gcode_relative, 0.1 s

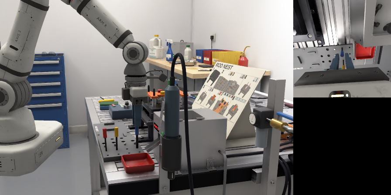R 505 -37 907, 0 0 -100, 34 -94 0, 19. Camera 627 -976 1190, -9 97 -21, 100 9 -1

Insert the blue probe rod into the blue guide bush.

G91 G1 X-0.5 Y0.1 Z-6.5
